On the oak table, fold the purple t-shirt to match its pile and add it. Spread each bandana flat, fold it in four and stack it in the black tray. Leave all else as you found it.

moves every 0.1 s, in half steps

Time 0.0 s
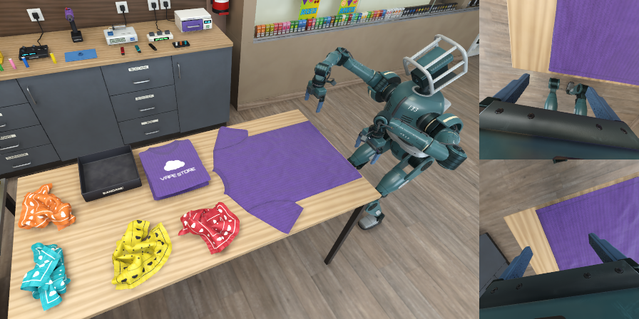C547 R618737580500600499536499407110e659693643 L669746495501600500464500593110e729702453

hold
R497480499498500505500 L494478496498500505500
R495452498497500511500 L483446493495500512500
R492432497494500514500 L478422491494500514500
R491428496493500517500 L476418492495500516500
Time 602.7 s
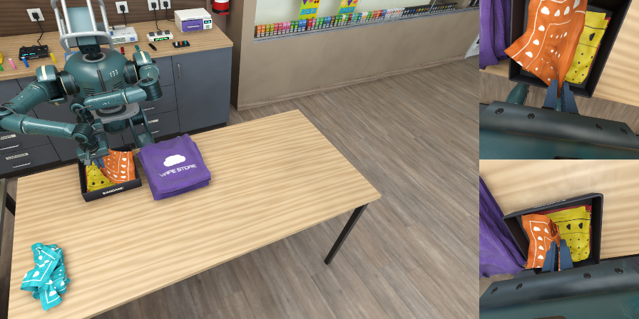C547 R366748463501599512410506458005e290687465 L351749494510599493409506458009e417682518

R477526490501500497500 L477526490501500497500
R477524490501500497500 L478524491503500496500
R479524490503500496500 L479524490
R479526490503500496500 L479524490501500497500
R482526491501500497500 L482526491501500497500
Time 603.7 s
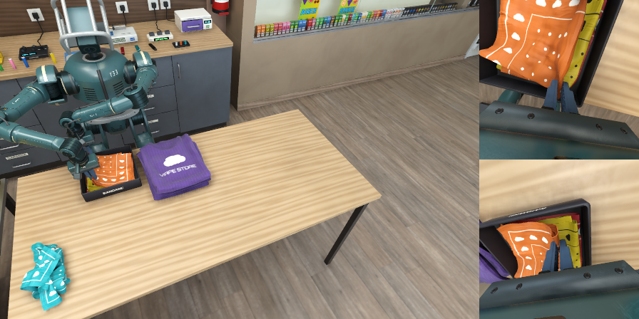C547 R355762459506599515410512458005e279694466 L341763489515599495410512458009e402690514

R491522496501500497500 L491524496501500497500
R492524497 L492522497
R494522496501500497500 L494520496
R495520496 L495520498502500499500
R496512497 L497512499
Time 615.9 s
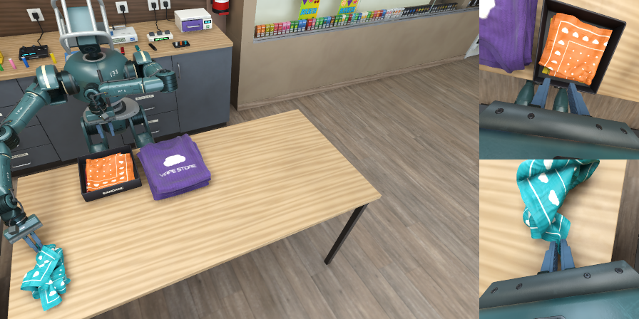C547 R326780381538586465432500427004e276713467 L366733498505599491409500458035e434676527

hold
R499504498498500501504
R497504499498502501495
hold
R499504498501500502500
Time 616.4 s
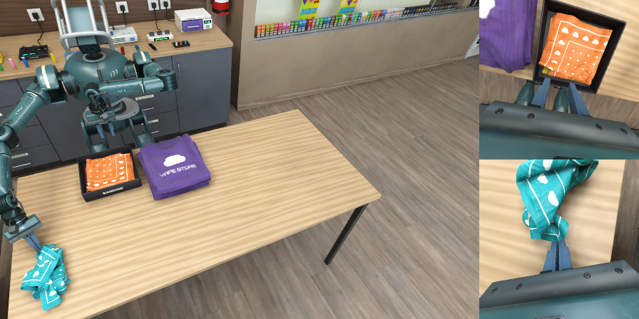C547 R326780381538585464432500427003e276713467 L366733497505599491409500458035e434676527

hold
hold
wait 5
R501486497 L511498503496502500500
R503468496500502500500 L522496507491506500500
R505452497 L527492509491508500500
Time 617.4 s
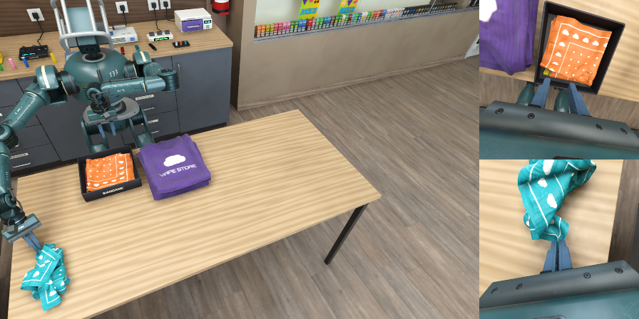C547 R326777380537586465432500427003e276712467 L369733498505599487408499460035e437676529

R504450500500502500500 L530492509491508500500e529488526
R504448500500504500500 L531492509490508498500e530488527
R506446499e493466499 L531492509490508498500
R506442499500502500500 L534492509488508499500
R506440499499504498500 L536492509488510499500
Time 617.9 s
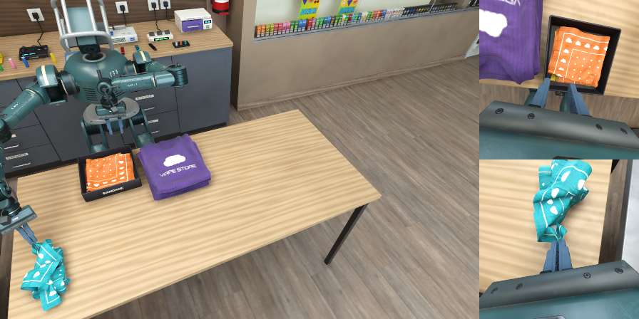C547 R327762380536586464430500429003e273704467 L377731501504597477406496467035e446674537

R506438499499504498500 L536492509487510497500
R506436499499506498500 L536492509487510497500
R506432499498506496500 L536492509487510497500
R509430500496506497500 L538492508486510498500
R509428500496506497500 L539490505486512498500
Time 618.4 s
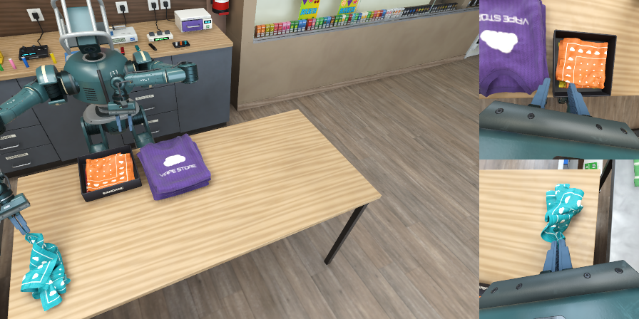C547 R329744380536584460426500432003e271696467 L387728503503594465403494477035e456676547

R507428501496506497500 L539490505486512498500
R507426501498506496500 L537490506486512498500
R507424501498506496500 L536490504486512498500
R509422500496506497500 L537490501486512498500
R510420502496508497500 L537490501486512498500
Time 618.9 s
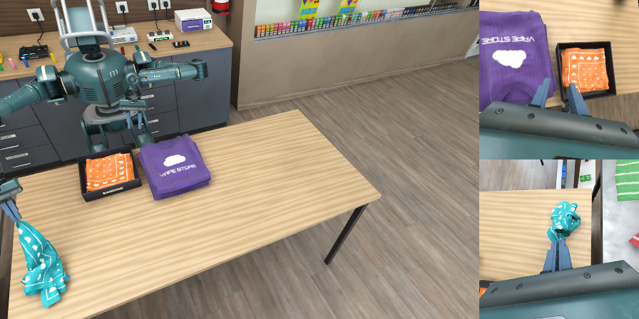C547 R331723380536582456423500437003e271688468 L397725504499588452401493490035e466680562

R511420503496508497500 L535490502485512497500
R511418503496506497500 L533490499483512498500
R511418503494504496500e510460506 L532488497482512500500
R512416505491504496500 L532488497483512502500
R511414508490506494500 L530488498483510502500
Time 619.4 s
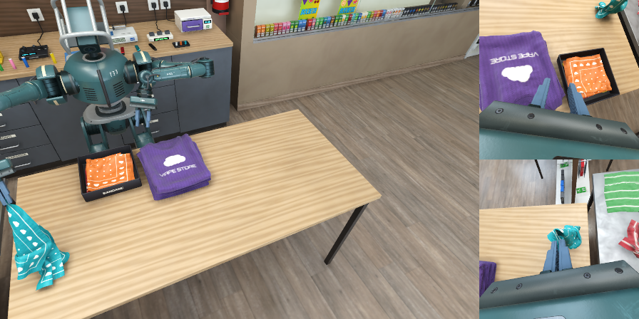C547 R334700381536578450419499441003e274678470 L407722504493579440400493503035e472686579

R511414508492506493500 L529488494480510501500
R511416508493504495500 L530490493480510501500
R513416507493504495500 L532490492481510503500
R514416509491504496500 L529490492481510503500
R514418511490504494500 L529490490481510503500
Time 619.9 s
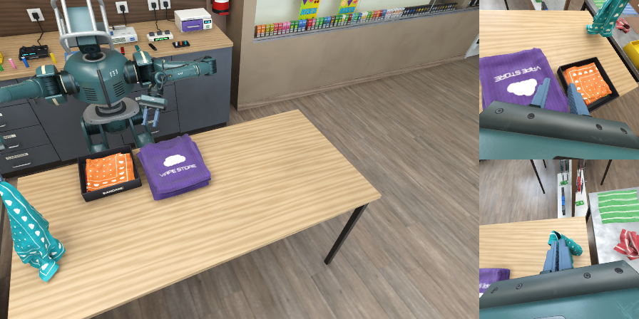C547 R338677384538572442417500444003e278669472 L415720502485567427401493514035e474692596

R513424511492504493500 L528490488481510503500
R515426512493504495500 L528490488481510503500
R518430513491504496500 L528490488483510502500
R519434515491504496500 L525490487483510502497
R518440513493504495500 L522492486484510504500
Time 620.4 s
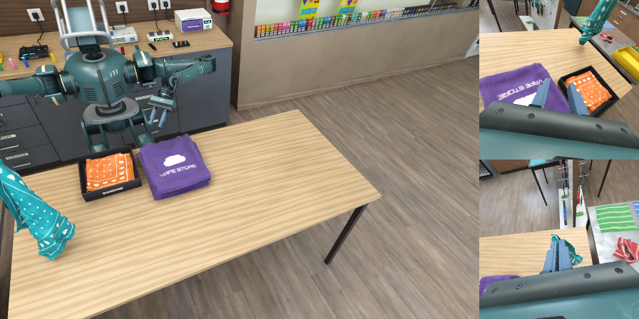C547 R342657387539566436415500447003e283661475 L422717499476553419403494524032e472696608

R521444514494504496500 L524492485484510504500
R526450520494504496500 L522492486483510502500
R529452526494506496500 L520490485483508502500
R530454527 L517492485486508503500
R533458528496504497500 L520492485487508502500
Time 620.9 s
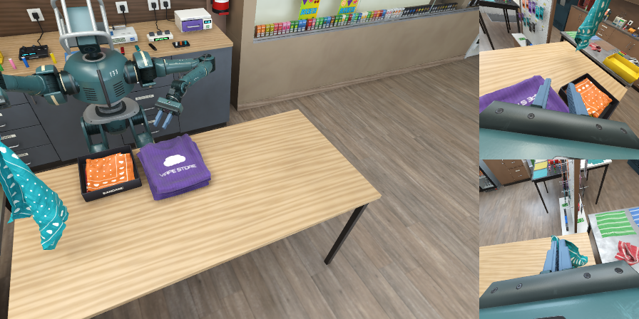C547 R349643393539561431413500451003e289654478 L428714495468540414406496533032e471698612

R536462531495504498500 L518494486487508502500
R534464532495504498500 L515492486486508503500
R534468532496502497500 L513492486487506502500
R533470530496502497500 L513494486489506501500
R533474530496504497500 L511494486489506501500
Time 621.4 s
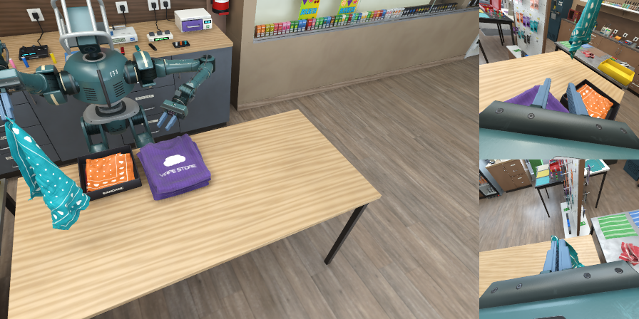C547 R359634402538558428412500453003e294649482 L432713491461529413408498540032e471699612

R529476526496504497500 L511494486489506501500
R519486515 L507496492
R505496504 L501500497497500499500
L500500500
hold
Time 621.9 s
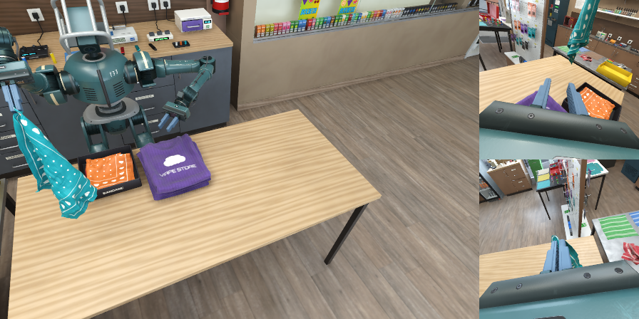C547 R363631406538556426411500455003e297647484 L434712489459524412409500542032e472699610

hold
hold
hold
hold
hold
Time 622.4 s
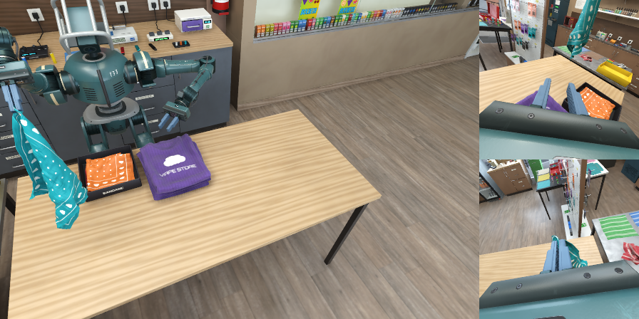C547 R363631406538556426411500455003e297647484 L434712489459524412409500542032e472699611

hold
hold
hold
hold
hold
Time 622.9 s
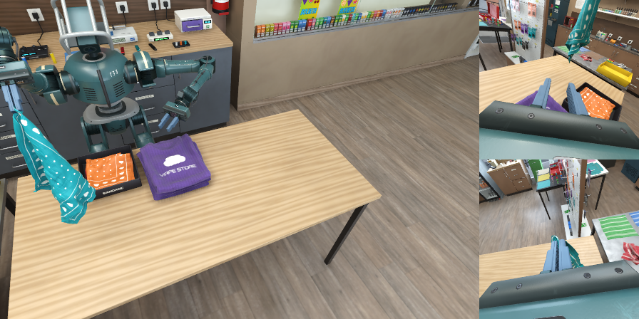C547 R363631406538556426411500455003e297647484 L434712489459524412409500542032e472699611

hold
hold
B500502500
B500504500
L500500500 B500506500
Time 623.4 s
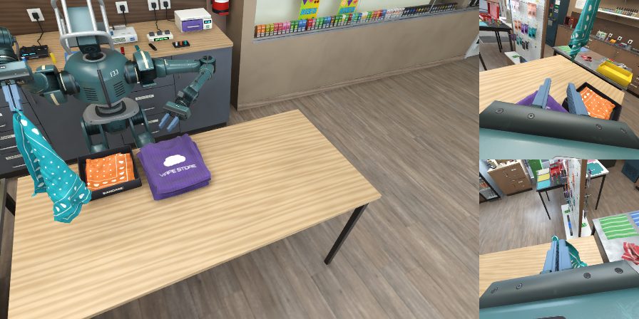C547 R363631406538556426411500455003e297647484 L435712489459525412409500542032e472699611

B501507500
B501509500
B500511500
B500512500
B501514500
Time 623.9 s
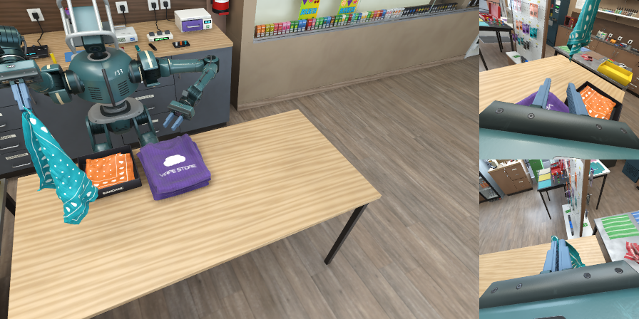C547 R368630408538556426411500455003e302647486 L439712492459524412409500542032e477699613

B501516500
B501518500
B501519500
B501520500
B501522500
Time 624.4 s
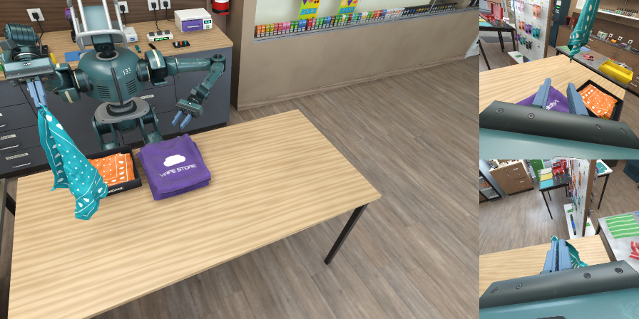C547 R377631412538556426411500455003e311647490 L449712495459524412409500542032e486699617

B501524500
B501525500
B501526499
B501528499
B502529500
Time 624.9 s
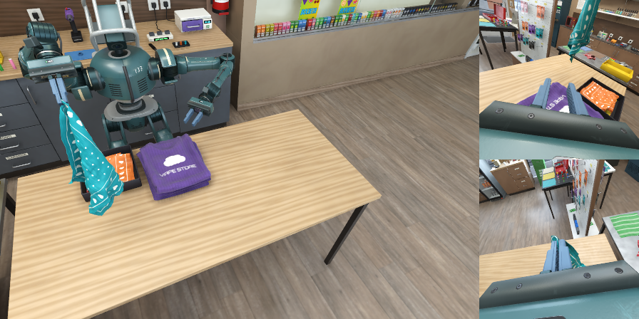C547 R390631417538556426411500455003e324647495 L461712500459525412409500542032e499699622

B502530500
B501531500
B501533500
B502534500
B502535500
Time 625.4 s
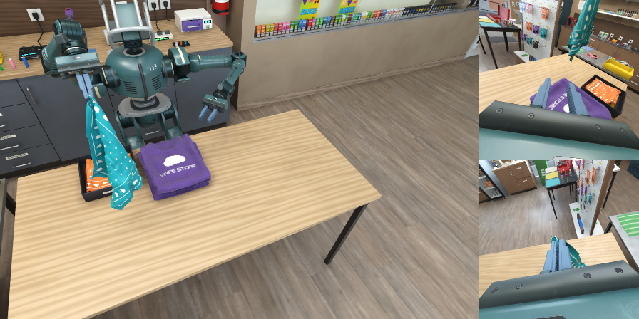C547 R406630424538556426411500455003e340647502 L478712507459524412409500542032e515699629

B502535500
B502536500
B502537500
B501538500
B501538499
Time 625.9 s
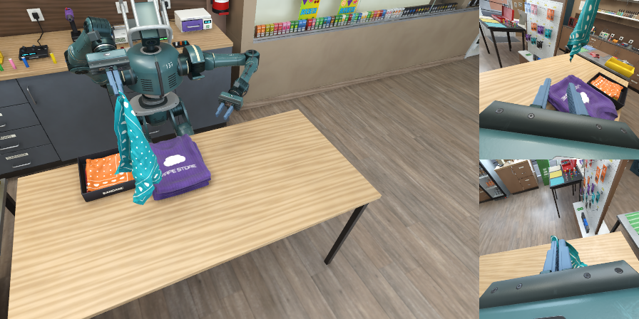C547 R425631432538556426411500455003e359647510 L496712515459525412409500542032e534699636

B502539499
B502540500
B502540500
B502540500
B502540500
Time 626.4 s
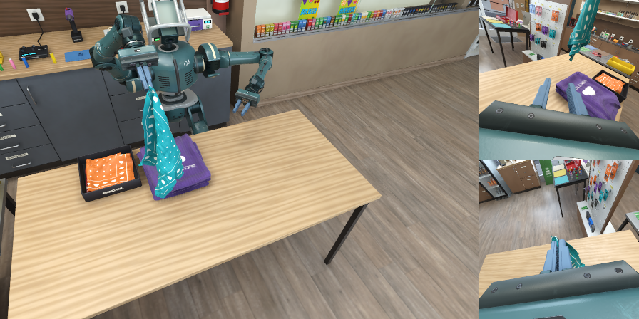C547 R445630440537556426411500455003e379647518 L516712523459524412409500542032e554699645

B502540500
B502540500
B502541500
B502541500
B502540499
